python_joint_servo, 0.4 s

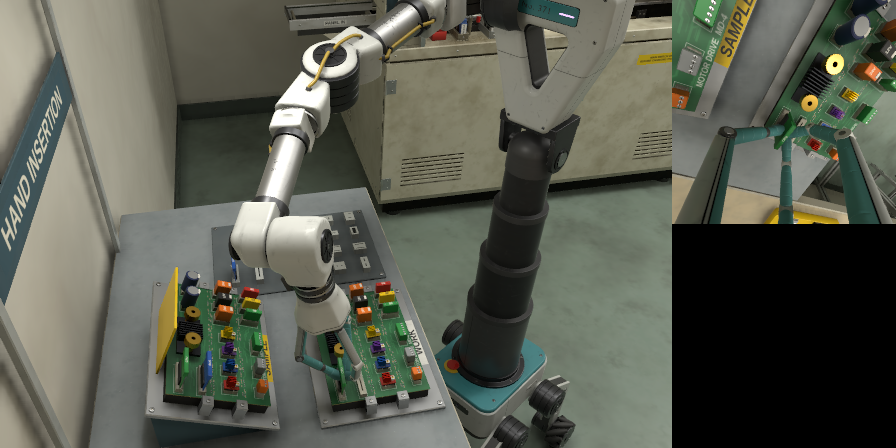R joints 79 3 -102 38 -77 77 65, 612 63 62, -15 11 -98, -83 52 18, 2, tips 0 -5 197, 3 8 192, -5 7 195. Torso joints 486. Base. Camera 1062 547 892, -53 -58 -61, -74 68 -1
arm.servo_j([1.375, 0.057, -1.789, 0.667, -1.338, 1.342, 1.137])
arm.gripper.move(0.002)
arm.move_thumb(0.000, -0.005, 0.197)
arm.move_index(0.003, 0.008, 0.192)
arm.move_middle(-0.005, 0.007, 0.195)
torso.move(0.486)
base.move(0.000, 0.000, 0.000)

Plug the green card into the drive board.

arm.servo_j([1.342, 0.037, -1.797, 0.619, -1.344, 1.327, 1.111])
arm.gripper.move(0.019)
arm.move_thumb(0.000, 0.013, 0.190)
arm.move_index(-0.013, -0.012, 0.184)
arm.move_middle(0.012, -0.011, 0.185)
torso.move(0.485)
